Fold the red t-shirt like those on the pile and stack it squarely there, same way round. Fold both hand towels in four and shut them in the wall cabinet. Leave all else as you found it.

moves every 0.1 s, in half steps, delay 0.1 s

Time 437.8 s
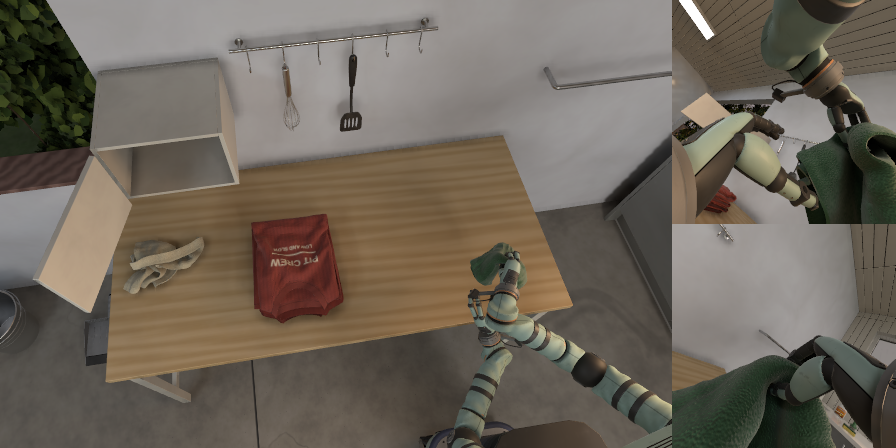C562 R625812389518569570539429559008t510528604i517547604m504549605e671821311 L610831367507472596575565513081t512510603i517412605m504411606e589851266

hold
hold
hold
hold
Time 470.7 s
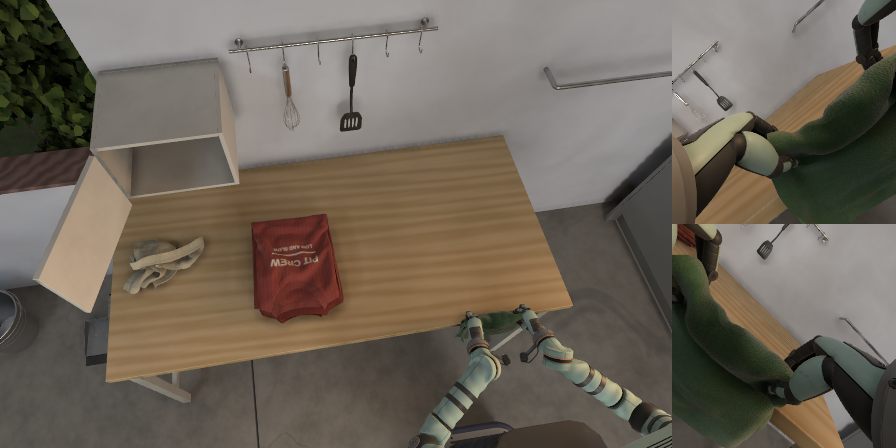C562 R648870364486590540486458590006t514528605i517547605m503547604e719850284 L610870359509589544515543411005t514469604i517452604m503451604e560847262

R492498545489500498500i499477488 L494498543489500498500
R493500546492500499500 L492498545489500498500
R494500543490500500500 L491498543489500498500
R493498542489500498500 L493498542489500498500
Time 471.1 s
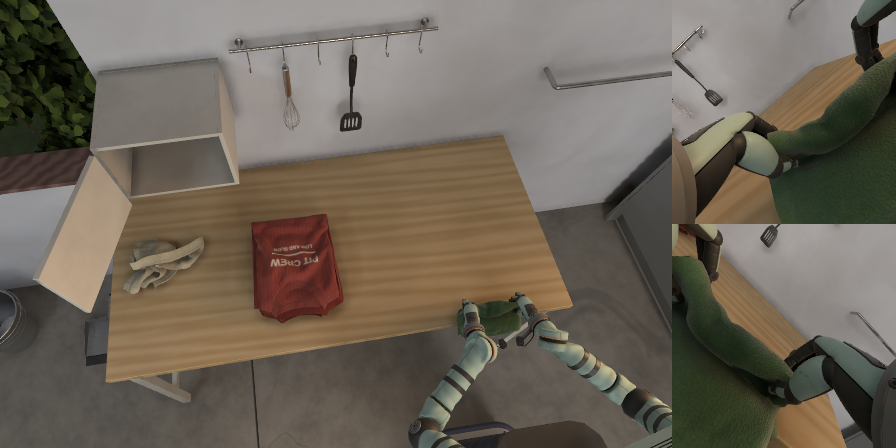C562 R646870374488594533485465593006t514528605i517547605m502547604e714846293 L608870369510593536515535407005t514469604i517452604m503451604e561843273

R494498541489500498500 L494498541489500498500e517484539
R494500541489500498500i499477488 L493496542489500498500e543500526
R494500541489500498500 L493496542490500500500e574514515
R495498538489500498500 L495500538490500500500e580512513
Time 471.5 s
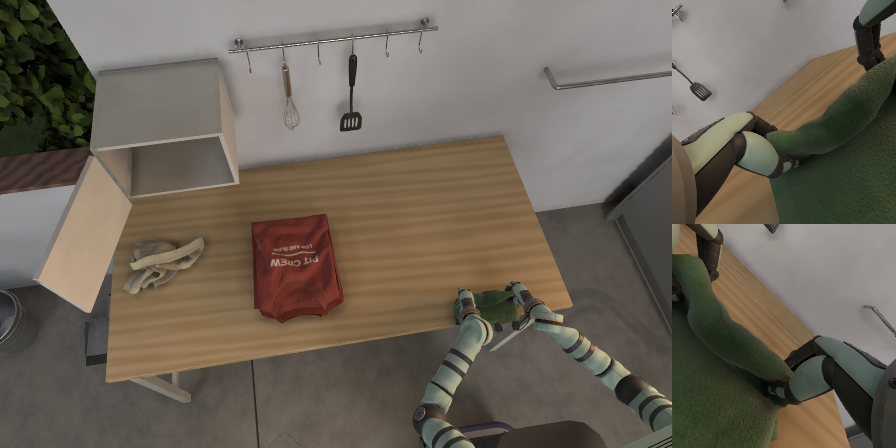C562 R644871383489596525485474595006t514528605i517547605m502547604e709842301 L607870378512595528516526405005t514469604i517452604m503451604e566840280

R497498524 L498502521493500500500e550506512
R500498507497500500500 Le518502505
hold
hold
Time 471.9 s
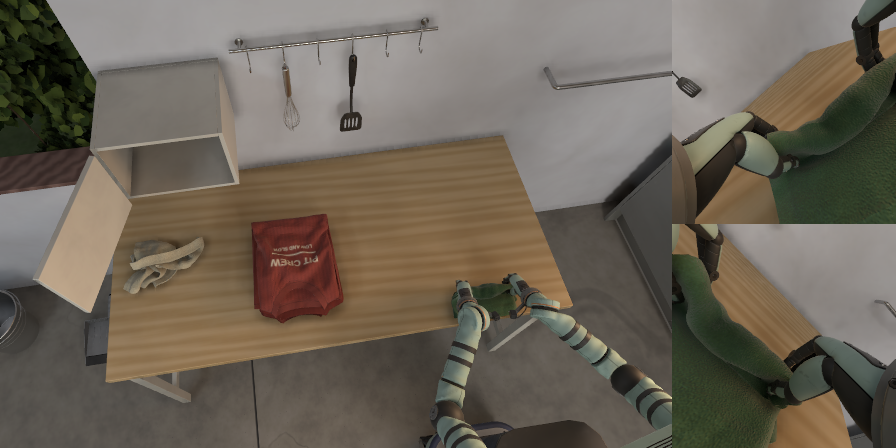C562 R644871389490598519485479597006t514527605i518546605m502547604e706838306 L606871383512597523515521403005t514469604i517452604m503451604e576842282

L500498497500500500500
hold
R500498500t503536482i499479490m502491496 L500496500t503468482i500520491
R498496504503500500500t501524491i499488495m502495498 L498494504t501480492i500512496m500505499
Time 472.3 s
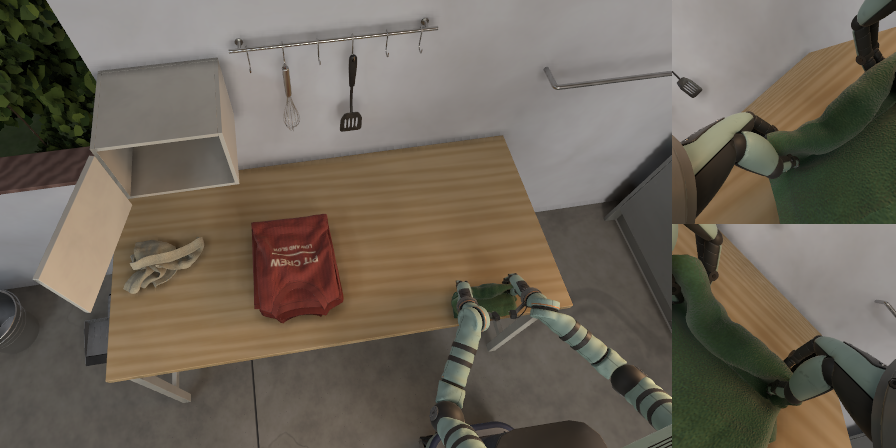C562 R644871389490598519485479597006t514527605i517546605m502547604e706838306 L606871383512597523515521403005t514469604i517452604m503451604e577842282

R497496507t499505498i500502499m501504500 L496494505503500500500t499499499i501499500m500498501
R500496507t499498499i501506500m500506501 L499494506t499505500i501495501m500496501
R500496507503500500500t499499499i501505500 L499494506503500500500t498506500i501494501m500495501
R499496508t498495499i501507500m500507500 L499494506t498508499i501492500m500493500
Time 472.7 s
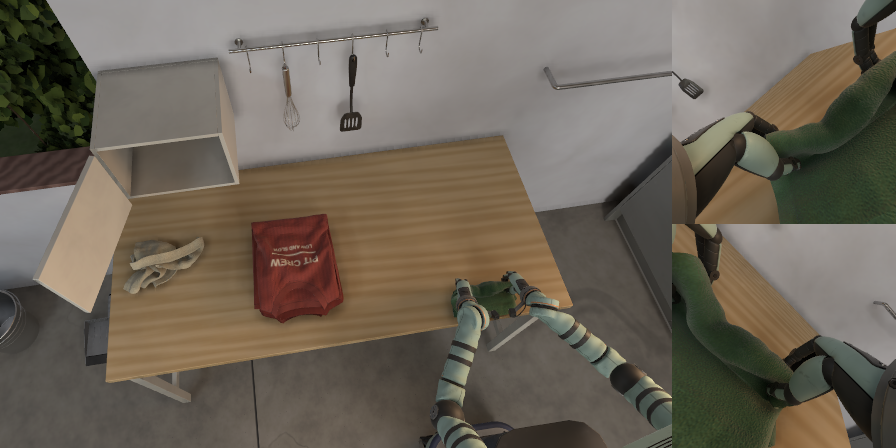C562 R643871391490597521485478596016t514525605i518553606m503553605e706837307 L605870385512596524515523404015t514474605i518447605m503447605e577841283

R499494508503500500500t498497500m501505500 L499494506503500500500i500495500
R500494507t498493499i500509499m501509499 L499494506t499509499i500493500m500493500
R500494507503500500500t499495500i500504500m500504500 L500494507503500500500t500503500i500497500m500497500
R498492511504500502500t499491499i500506500m500506500 L500494510503500500500t500506501i500494500m500494500
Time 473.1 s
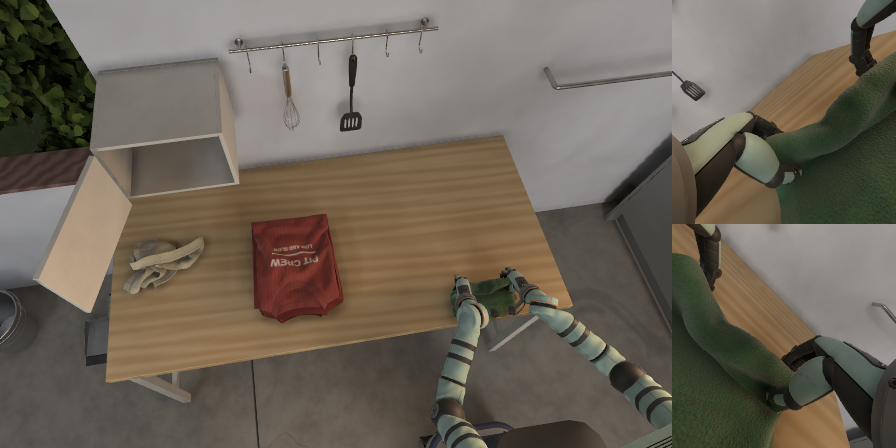C562 R643870393489597523485476596029t512519604i518561605m504561605e705836308 L605870387511596526515524404030t512482604i518440606m503440605e577841284

R496492512504500502500t500495500i500502500m500502500 L499494513503500500500
R499494513504500499500t500493500i500506500m500506500 L498494514504500499500t501506500i500493500m500493500e513496508
R499494513504500499500t501497501i499504500m500504500 L498492514504500499500t501503500i500497500m500496500e516496509
R498492514t501494500i500507500m500507500 L498492514504500502500t500507500i500493500m500493500
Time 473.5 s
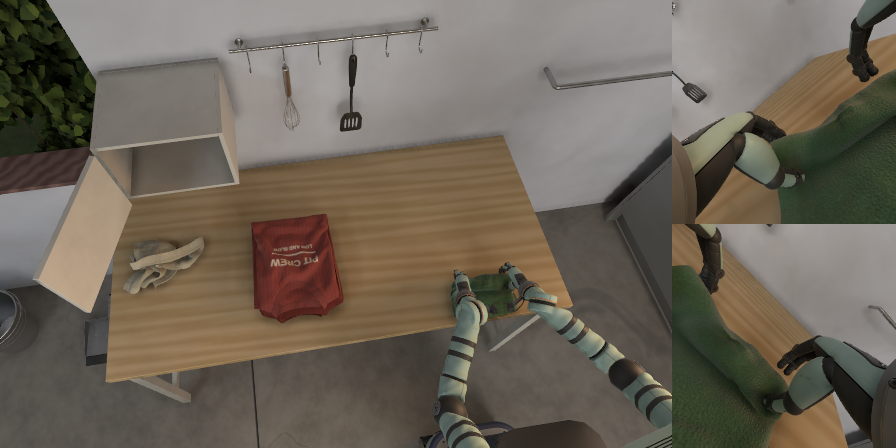C562 R643869396489596525485473595041t512512604i518566605m504566605e704834310 L605869390512595528515527405041t513487604i518434605m503434605e579840285

R498492514503500500500t501497500i500504500m500504500 L498492514504500502500t500503500i500497500m500497500
R498494514504500502500t500493500i500507500m500507500 L496494512503500500500t500508500i500492500m500493500
R496492512506500501500t500496500i500503500m500503500 L498492511504500499500t500503500i500497500m500497500
R498490511507500500500t500493500i500506500m500506500 L498490511506500501500t500507500i500494500m500493500
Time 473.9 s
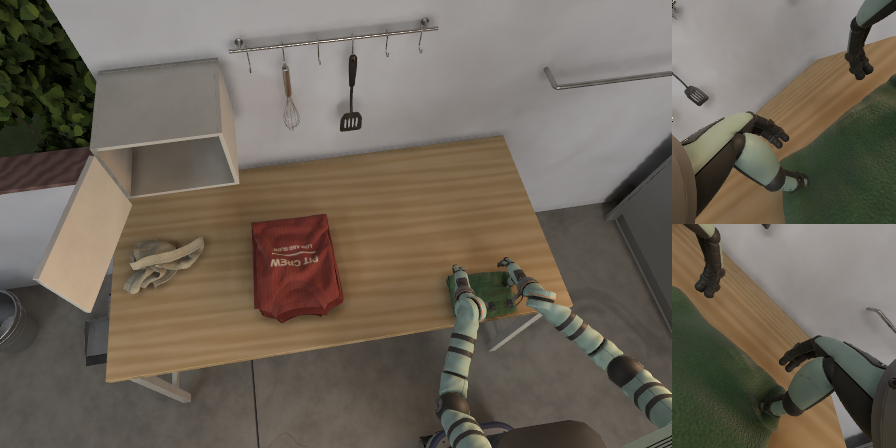C562 R642868400488595528485470594053t513507604i518573605m504572605e702832312 L604868394511594531515529406053t513494605i518427606m503428605e580838287

R500490510507500500500t500497500i500503500m500503500 L498490511507500503500t500503500i500497500m500497500
R498490511507500503500t500495500i500505500m500506500 L498490511508500501500t500506500i500495500m500494500
R500478503509500503500m500503500 L500478503511500502500i500496500e491498501
R502460489514500502500t500496500i500504500m500504500e518506495 L502460489514500502500t500504500i500496500m500496500e474504491
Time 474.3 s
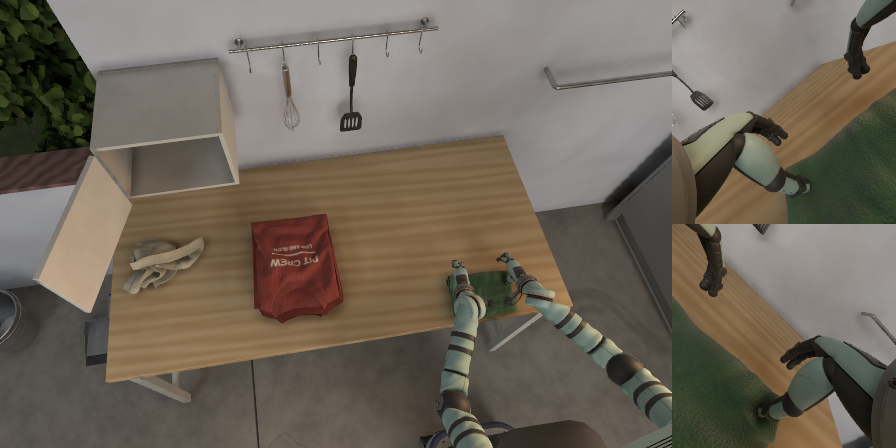C562 R641867402487594532485466593061t513502604i518577605m503577605e702832312 L604867397510593536515534407062t512498605i518423606m503423605e580837288

R504450478517500503500t500496500i500503500m500503500 L503450476517500503500t500503500i500497500m500497500e469508483
R505446472518500502500 L503446473518500502500e466508482
R506460467522500504500i500502500m500502500 L506460467521500502500t500502500i500498500e478516472
R508488455526500506500 L511488456526498506500e496532452
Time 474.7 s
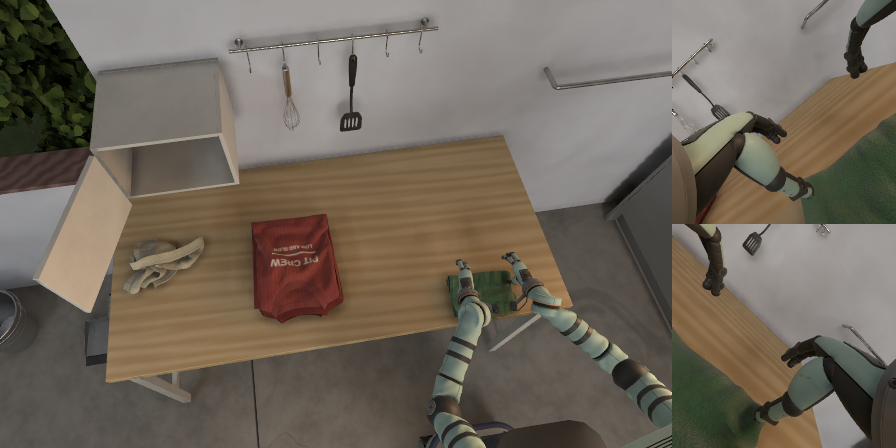C562 R642856397485587546486452586070t513498604i518580605m503580605e708836308 L604856391508587549514548413070t512502605i518419606m503420605e573840283

R508504445529498507500t500499500m500501500 L517506447530498508500m500499500e504540439
R510510442529498507500m500501500 L519510443530498508500e506540435
R510512442532498507500t500499500i500501500m500501500 L518510441529498507500t500501500i500499500m500499500e509536435
R510512442532498507500 L516510443529498507500e513530435
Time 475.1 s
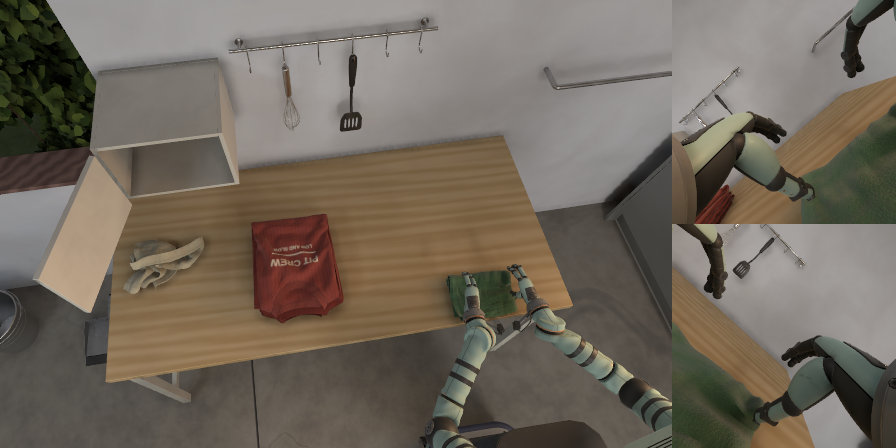C562 R644857386481574565488433573072t513497604i518581605m503581605e714846294 L608857380502574567512567427072t512503605i518418606m503419605e574849269

R508512441529498507500t500499500m500501500 L514510444530498508500m500499500e517526437
R509512443529498507500 L516512445530498508500e515522441
R507510454523498506500 L514510456523498506500e510514459
R501504477512500504500 L507504478
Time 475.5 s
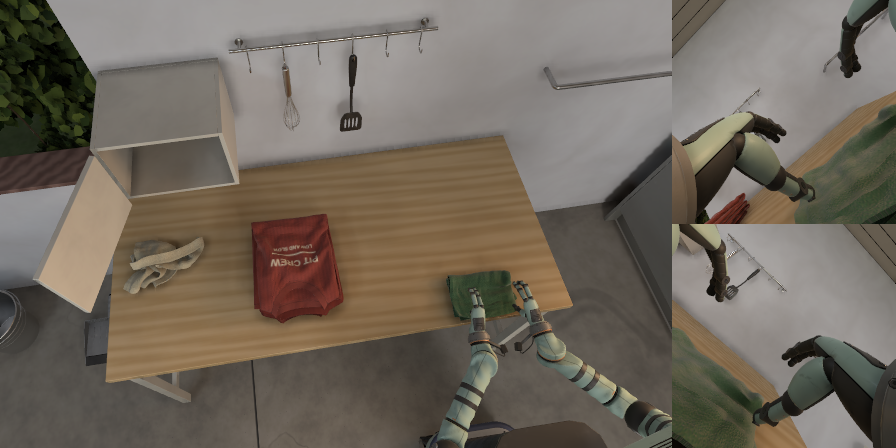C562 R646859375477558578491419558073t512496604i518582605m503582605e717851281 L611859369497558581509581442073t512504605i518417606m503418605e576854256

L502500496503500500500
R500500500
hold
R504508485503496500500i500501500m500501500 L501508484504502499500t500501500m500499500e488500494
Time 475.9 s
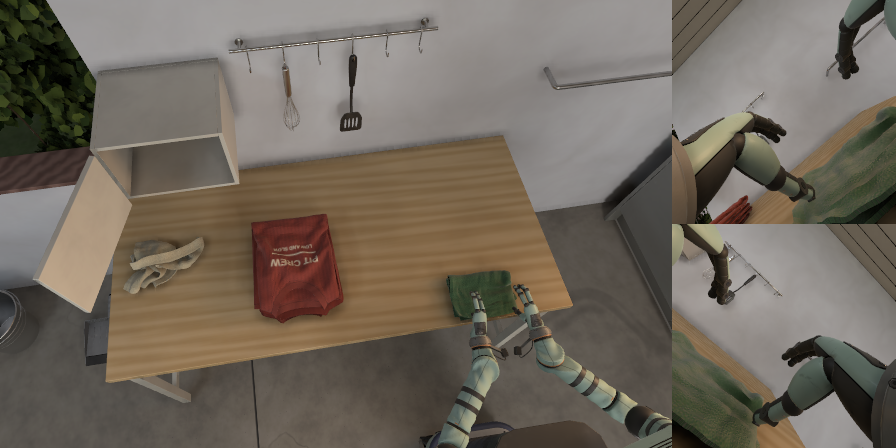C562 R646860374477557579492418557073t512496604i518582605m503582605e717852281 L611859369497557582509582443073t512504605i518417606m503418605e576854256

R510528462508492504500 L507528461508508497500e477502477
R512542448508490509500t500499500 L511540446511510495500i499499500e474504467
R512546443510488510500m500501500 L510546442513512494500m500499500
R509548460510490508500t500499500i500501500m500501500 L507548461514508495500t500501500i500499500
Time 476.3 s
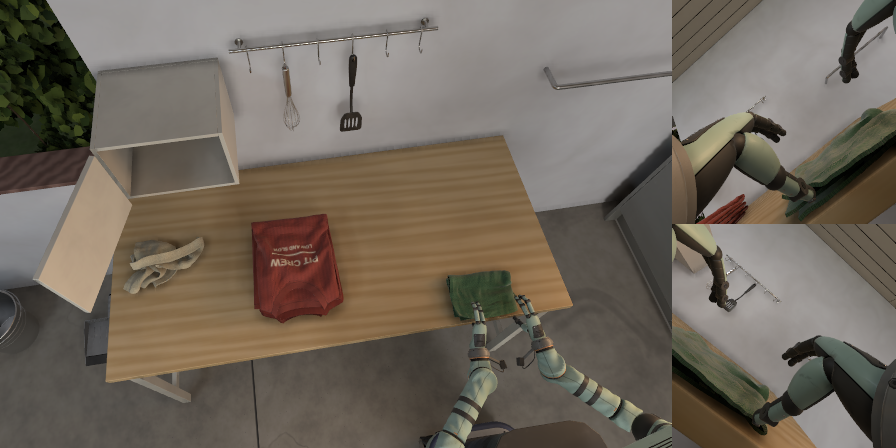C562 R648866366470552580492415552075t512495604i518583605m503583605e721853276 L613866361503552585508585448075t512505605i518417606m503417605e573854251

R503550491512496504500 L501550492513504501500
R499552513514500502500t500499500m500501500 L498552514514502502500i500499500m500499500
R497550519512500504500 L497552519513500501500
R495536521509500503500 L497536519510500500500
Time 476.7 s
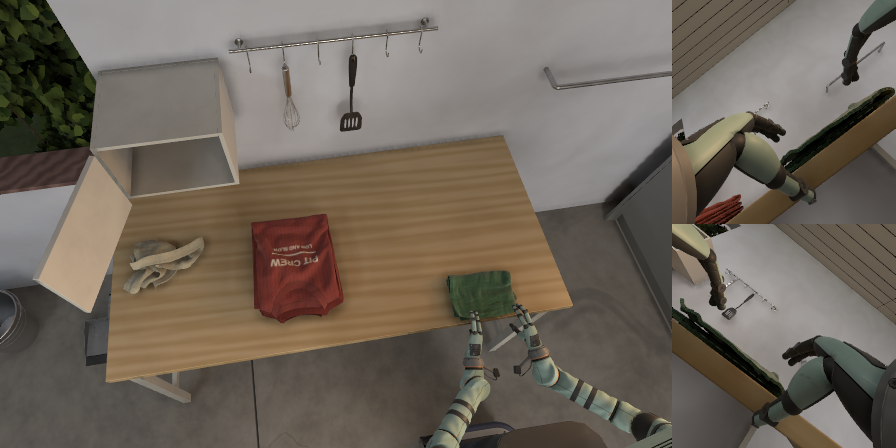C562 R648878365466543584493410543077t512494604i518584605m503584605e720853277 L613878360506542590507590457077t512506605i518416606m503416605e570853254

R496514522 L496514522
R496502525 L497502527
R496500529 L495498528
R496502525 L494502523
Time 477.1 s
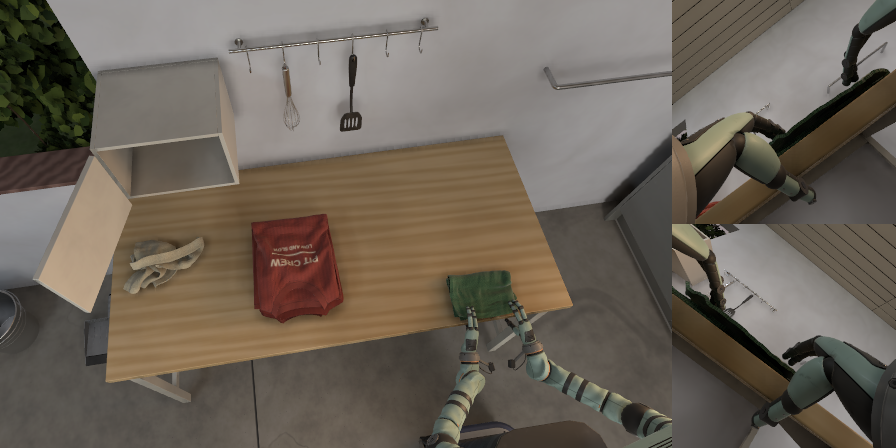C562 R647882372465540585494409540078t512494604i518584605m503584605e713851284 L612882366506539592507591460077t512506605i518415606m503416605e574851264

R498508511 L496508512
R500512503 L500512503
R500514500 L502512499
R501510492 L503508493
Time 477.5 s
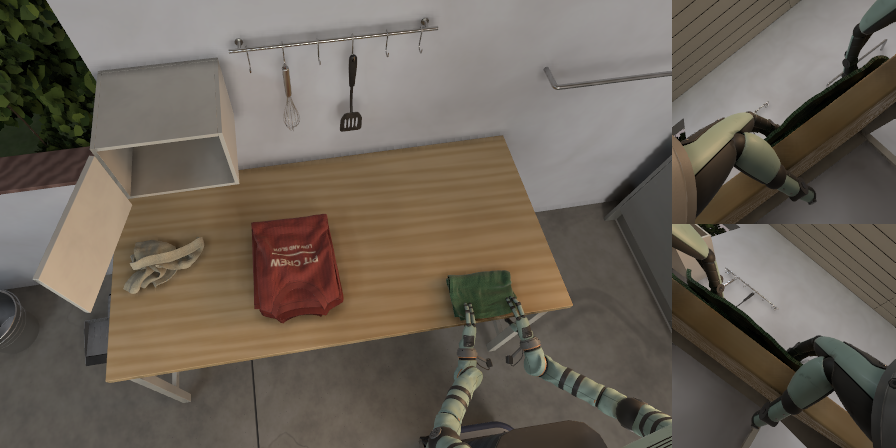C562 R647885374465540585494409540078t512494604i518584605m503584605e710850286 L612885368506540592507591460078t512506605i518415606m503416605e576850266

R502502482 L503504483
R504498475 L504500475m501500500
R505496472 L505498472
R506496474 L504496471
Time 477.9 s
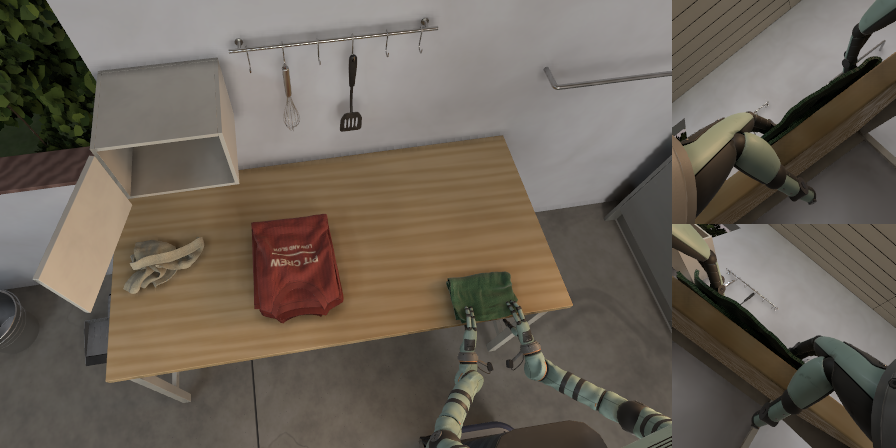C562 R647886370465540585494409541078t512494604i518584605m503585605e712851284 L612886365506540591507591460078t512506605i518415605m503414605e576851264

R506498474 L503496473
R503498473 L506498474i500501500m500502500
R503498473 L505498472
R504496478 L502496479
